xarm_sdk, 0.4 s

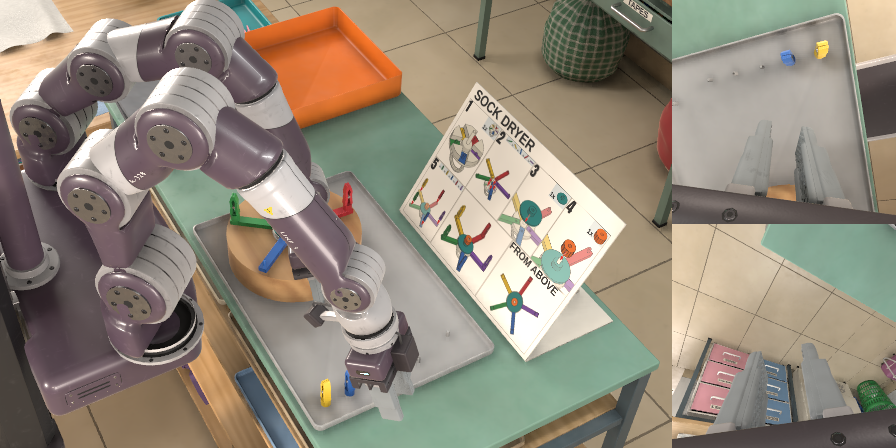R 297 -435 1150, 20 -21 -96, 78 63 2, 33. L 363 -140 1010, 8 -22 -97, -90 40 -16, 24. Base. Camera -159 -1072 2247, 35 62 -71, 87 -49 1
right.set_servo_cartesian([296.7, -434.9, 1150.4, 178.6, 16.5, 128.3])
right.set_gripper_position(296)
left.set_servo_cartesian([362.8, -140.1, 1009.7, -170.4, -9.5, -115.4])
left.set_gripper_position(218)
base.move(0.0, 0.0, 0.0)

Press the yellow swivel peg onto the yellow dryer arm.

right.set_servo_cartesian([296.4, -434.9, 1150.4, 178.5, 16.5, 128.4])
left.set_servo_cartesian([313.3, -212.5, 970.5, -178.1, -16.8, -94.3])
base.move(-0.1, -0.1, 0.0)
